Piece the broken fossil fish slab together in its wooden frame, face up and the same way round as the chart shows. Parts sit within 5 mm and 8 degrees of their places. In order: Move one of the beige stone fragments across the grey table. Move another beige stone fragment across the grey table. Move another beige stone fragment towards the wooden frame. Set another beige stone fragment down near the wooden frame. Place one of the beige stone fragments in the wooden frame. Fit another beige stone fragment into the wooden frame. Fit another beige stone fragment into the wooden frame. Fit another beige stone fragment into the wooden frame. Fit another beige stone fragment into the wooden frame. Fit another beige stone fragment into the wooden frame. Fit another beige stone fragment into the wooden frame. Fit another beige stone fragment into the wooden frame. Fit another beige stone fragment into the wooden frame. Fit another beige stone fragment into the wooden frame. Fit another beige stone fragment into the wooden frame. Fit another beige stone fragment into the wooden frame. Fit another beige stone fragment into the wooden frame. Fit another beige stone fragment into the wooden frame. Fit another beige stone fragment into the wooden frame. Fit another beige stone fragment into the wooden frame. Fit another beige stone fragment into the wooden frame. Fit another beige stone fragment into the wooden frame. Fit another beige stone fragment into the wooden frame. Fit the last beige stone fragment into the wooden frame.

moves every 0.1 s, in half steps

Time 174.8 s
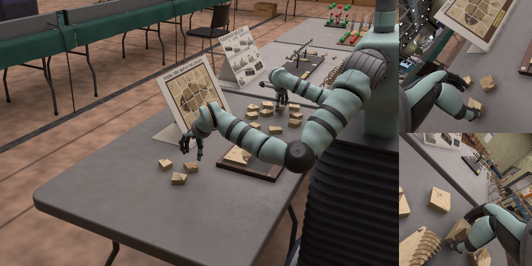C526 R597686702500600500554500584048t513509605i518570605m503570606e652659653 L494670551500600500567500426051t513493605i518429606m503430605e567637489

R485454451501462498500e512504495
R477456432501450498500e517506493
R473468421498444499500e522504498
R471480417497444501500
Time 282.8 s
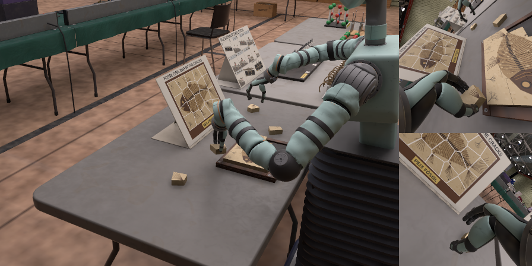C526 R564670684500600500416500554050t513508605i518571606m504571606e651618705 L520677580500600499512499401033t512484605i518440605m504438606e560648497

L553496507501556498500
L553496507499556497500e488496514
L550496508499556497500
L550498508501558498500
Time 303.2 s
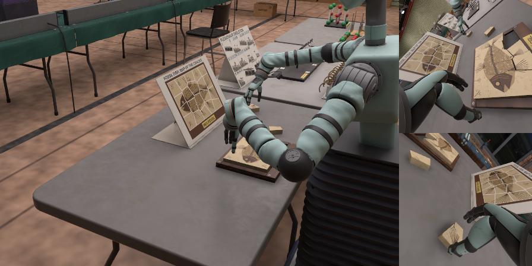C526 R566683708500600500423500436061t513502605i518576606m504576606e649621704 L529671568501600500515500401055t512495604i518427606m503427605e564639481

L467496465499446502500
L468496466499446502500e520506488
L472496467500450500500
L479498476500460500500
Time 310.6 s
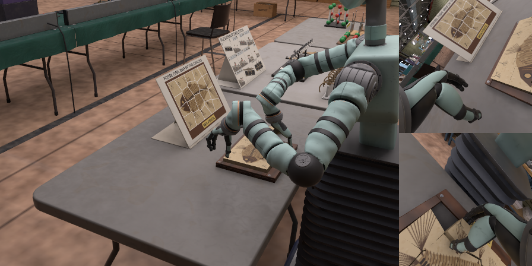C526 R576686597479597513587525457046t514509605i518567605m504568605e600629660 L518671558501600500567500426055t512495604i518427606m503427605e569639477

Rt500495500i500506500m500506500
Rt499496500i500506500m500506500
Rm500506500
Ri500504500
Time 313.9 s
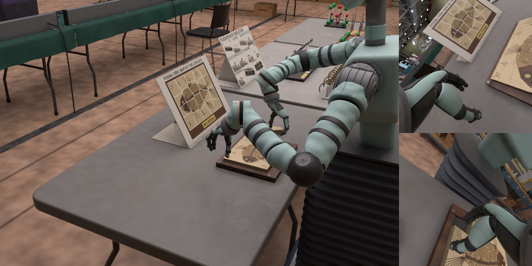C526 R578677620490599506563511423050t513508605i518570605m504572606e616625685 L518671558501600500567500426055t512495604i518427606m503427605e569639477

R514500591490544488500
R514506591490544488500i500503500m500501500
R515514589493544492500
R514520577496542495500
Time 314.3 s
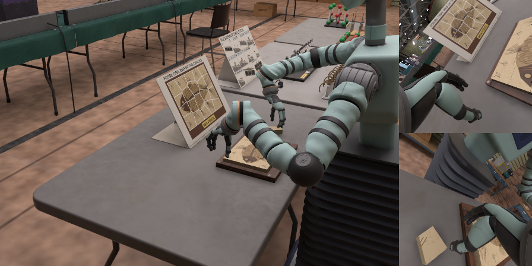C526 R581678640499600501533501406052t513507605i518571605m503572606e633625697 L518671558501600500567500426055t512495604i518427606m503427605e569639477

R510522559497540496500
R507518535499532497500
R504510513500522500500
R503502504502512501500
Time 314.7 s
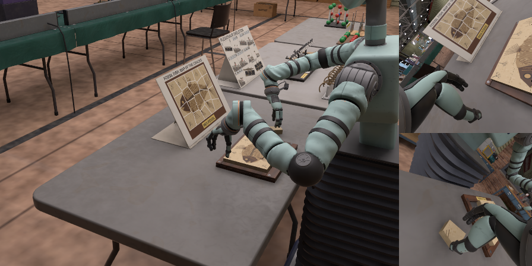C526 R582683649500600499510499400052t513507605i518572605m504572606e642626700 L518670558501600500567500426055t512495604i518427606m503427605e569639477

hold
R501498498
R501498498
hold
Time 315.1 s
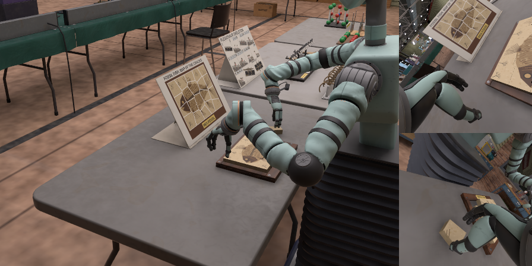C526 R582683649500600500508500400052t513507605i518572605m504572606e643626701 L518671558501600500567500426055t512495604i518427606m503427605e569639477

hold
R503510499
R503524499
R503528499
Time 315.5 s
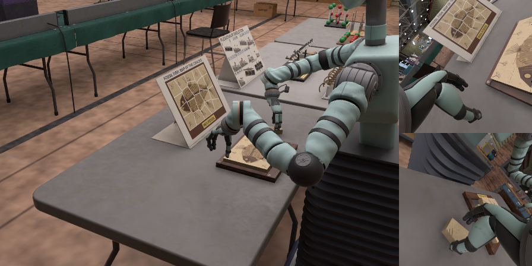C526 R582686649500600500508500400052t513507605i518572605m504572606e643628700 L518670558501600500567500426055t512495604i518427606m503427605e569639477

R503524499499500502500t500502500i500498500m500497500
R501514498t500507500i500492500m500491500
Rt500511500i500488500m500488500
R502500501t500511500i500488500m500489500
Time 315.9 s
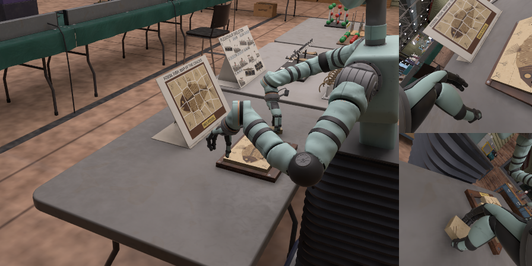C526 R582690648500600499508500400040t513513605i518565606m504564606e643630699 L518670558501600500567500426055t512495604i518427606m503427605e569639477

Rt500505500i500494500m500499500
Rt500502499i500499499m500498499
Rt500509498i500495499m500496498
R503500499t501516497i500490498m500493498
Rt501518496i499489498m500493498 L502496501
R503496499t501519496i499489497m500492498
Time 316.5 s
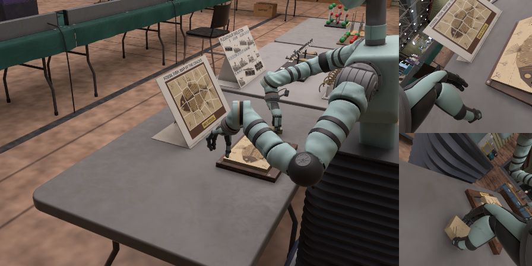C526 R582690648500600500508500400032t513516605i518560605m503561605e643630699 L518670558501600500567500426055t512495604i518427606m503427605e569639477

R502488501m500492498
R501476498500498500500
R502464488500490500500
R500456473500482500500
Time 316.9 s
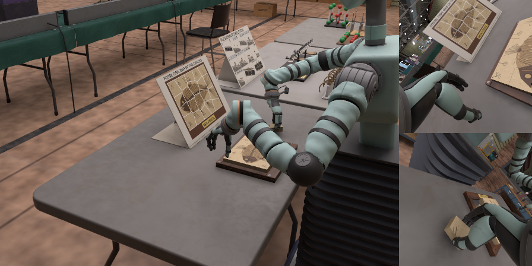C526 R582686647500600500511500401032t513516605i517559605m503561605e642628699 L518670558501600500567500426055t512495604i518427606m503427605e569639477

R499456450500468500500
R501458428500456500500
R500468417500452500500
R500480412500452500500
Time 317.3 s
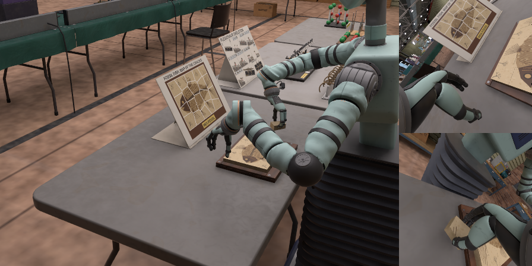C526 R582678633500600500540500408032t513516605i517559605m503561605e629626695 L518670558501600500567500426055t512495604i518427606m503427605e569639477

R499490411500452500500
R500498412498452499500
R501504420500452500500
R501508433500454500500
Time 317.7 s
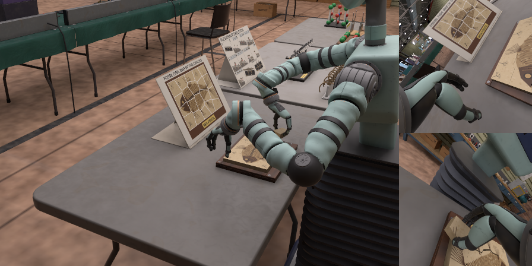C526 R582678614500600500571500429032t513516605i517559605m503561605e612627681 L518670558501600500567500426055t512495604i518427605m503427605e569639477

R502506456500464500500
R502502479499476502500
R502500492499488502500
hold
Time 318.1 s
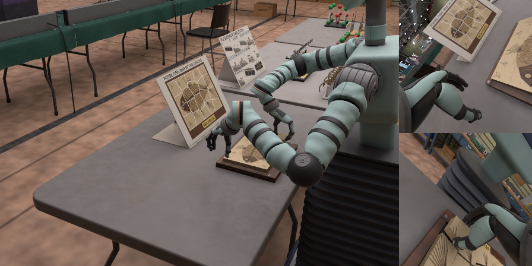C526 R582680608500600500584500445032t513516605i517559605m503561605e606627673 L518670558501600500567500426055t512495604i518427606m503427605e569639477

hold
hold
R505496498499498502500
R508498497496494503500
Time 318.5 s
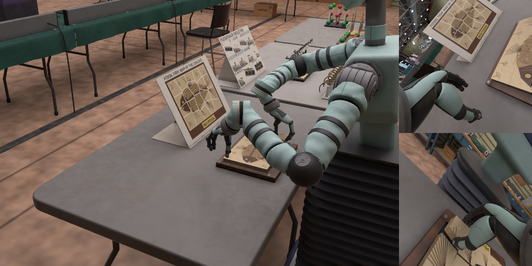C526 R582679607500600500584500446032t513516605i517559605m503561605e606627673 L518670558501600500567500426055t512495604i518427606m503427605e569639477

R507500499
R504504500
R503510499
R502514501
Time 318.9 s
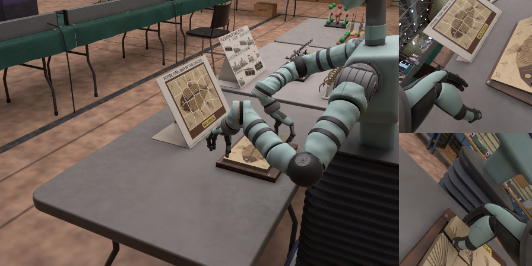C526 R582682607499600498585500447032t513516605i517559605m503561605e607629673 L518670558501600500567500426055t512495604i518427606m503427605e569639477

R499510502
R497504501
R497500501
R497498501501500503500
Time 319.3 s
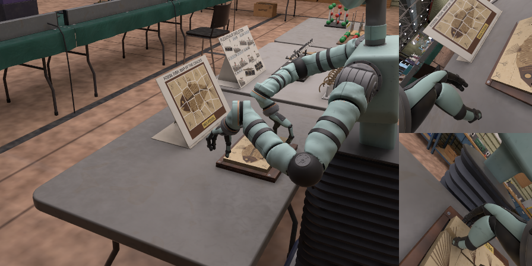C526 R581683607499600499585500447032t513516605i517559605m503561605e607630672 L518670558501600500567500426055t512495604i518427606m503427605e569639477

R503502499509500514500
R509506496516500526500
R512506495518500530500
R512504495517500527500t500519495
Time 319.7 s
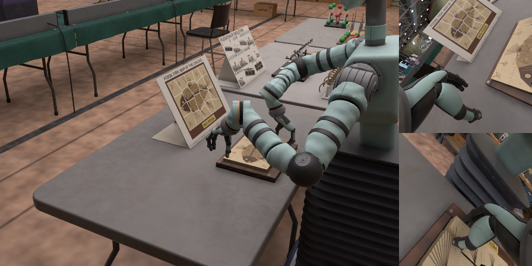C526 R582685607481598510583521449032t513516605i517559605m503561605e607630673 L518670558501600500567500426055t512495604i518427606m503427605e569639477

R511502497512500520500
R511500497507500513500t500514497i500492499m500494499
R507500499503500506500t500505500i500497500m500498500
Rt501499500i500501500m500501500
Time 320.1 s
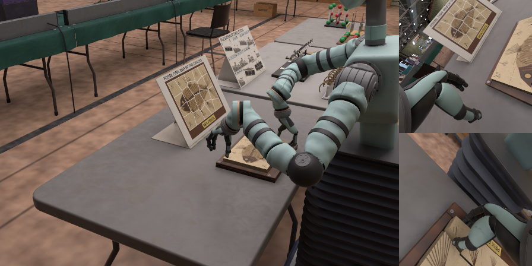C526 R583686606473595515581531450033t512515605i517560606m503562606e607630673 L518670558501600500567500426055t512495604i518427606m503427605e569639477

Rt501499500
Rt501498500i500502500m500502500
Rt500498500i500502500m500502500
Rt500495500i500506500m500506500
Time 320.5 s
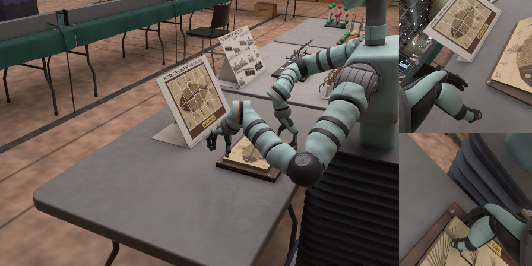C526 R583686606473595515581531450038t513512605i517562605m503564606e607630673 L518670558501600500567500426055t512495604i518427606m503427605e569639477

Rt500495500i500506500
Ri500507500m500505500
Rt500499500i500506500m501504500
Rt500501500i501506500
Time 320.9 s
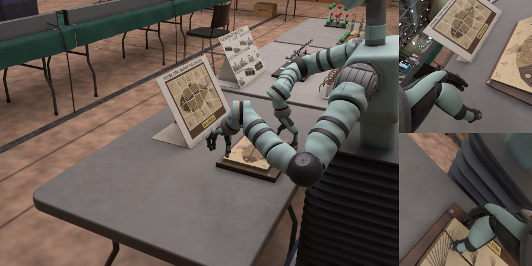C526 R583686606473595515581531450047t513508605i517567605m503568605e607630673 L518670558501600500567500426055t512495604i518427606m503427605e569639477

R498498504
R492498507i501505500m500502500e503506499
R491498509
R494498508m500499500
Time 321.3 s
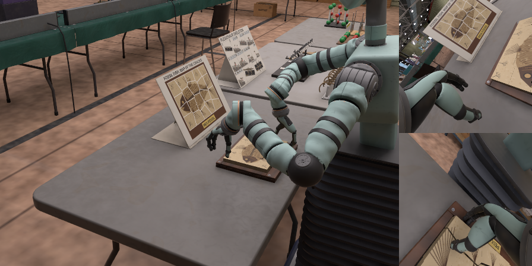C526 R581685607474595515581530450049t513509605i518572605m504570605e607630673 L518670558501600500567500426055t512495604i518427606m503427605e569639477

hold
Ri500499500
R503500499i500498501
R505500498
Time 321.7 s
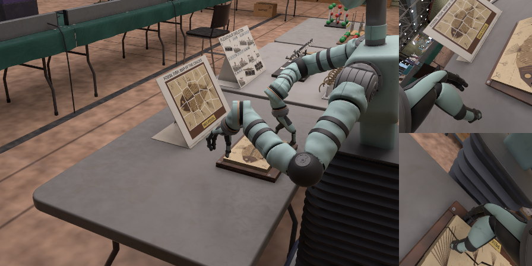C526 R581685607473595515581530450048t513509605i518571605m504569605e607630673 L518670558501600500567500426055t512495604i518427606m503427605e569639477

Ri499497501
Ri499498500
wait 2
R502484501
R502468501499502502500
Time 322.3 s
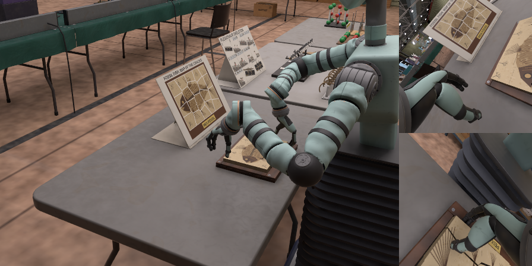C526 R581684607473595515581531450047t513509605i517568606m504569605e607629673 L518671558501600500567500426055t512495604i518427606m503427605e569639477

R499454497494514499500
R497444494489526494500t500497500i500504500m500503500
R493440492484536492500t500491500i500509500m500509500
R492440489481544488500t500486500i500514500m500514500
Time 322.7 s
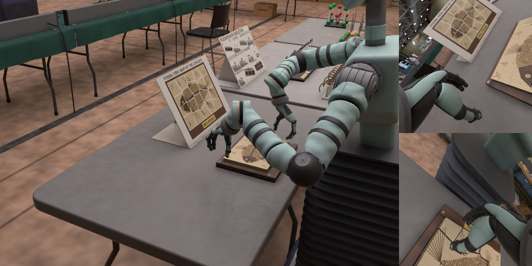C526 R580673606479597512571524434053t513507605i517572606m504572606e607624677 L518670558501600500567500426055t512495604i518427606m503427605e569639477

R490440488481550485500t500483499i500513500m500517500
R488440489481550484500i500510499
R488440489483550485500i500507498m500507499
R490442488487548486500
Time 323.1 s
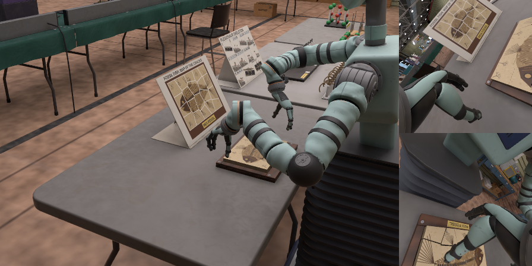C526 R578662603492600505547508412081t513491604i518586605m504588606e608619681 L518670558501600500567500426055t512495604i518427606m503427605e569639477

R495452493490538488500
R498464495493526492500t500499500
R499480497
hold
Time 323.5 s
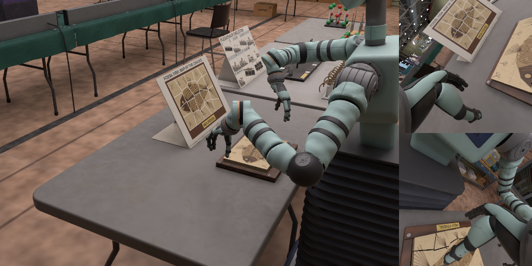C526 R577653601500600500523500403081t513489603i517586605m504589605e609616683 L518670558501600500567500426055t512495604i518427606m503427605e569639477

R502498501500500500500
hold
hold
R504498500
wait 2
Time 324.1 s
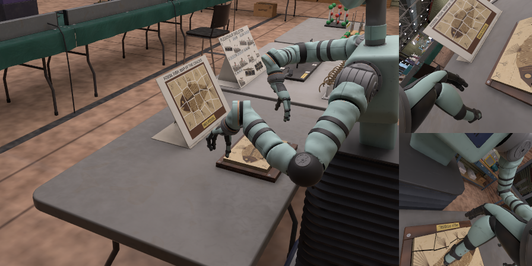C526 R577653601500600500523500403081t513489603i517586605m504589605e609616683 L518670558501600500567500426055t512495604i518427606m503427605e569639477

hold
hold
hold
hold
